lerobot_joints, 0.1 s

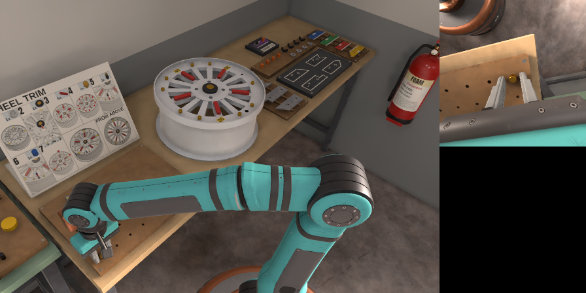R joints -41 -10 121 0 69 36, 415 311 17, 0 0 -100, -10 99 0, 28. Base. Camera -105 459 919, 48 -53 -70, -69 -72 8
{"j1.pos": -41.4, "j2.pos": -10.0, "j3.pos": 120.7, "j4.pos": -0.3, "j5.pos": 69.4, "j6.pos": 35.6, "grip.pos": 25, "forward.pos": 0.0, "left.pos": 0.0, "turn_left.pos": 0.0}

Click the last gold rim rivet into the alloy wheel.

{"j1.pos": -41.5, "j2.pos": -10.1, "j3.pos": 121.0, "j4.pos": -0.6, "j5.pos": 68.8, "j6.pos": 35.9, "grip.pos": 0, "forward.pos": 0.2, "left.pos": 0.0, "turn_left.pos": 0.0}
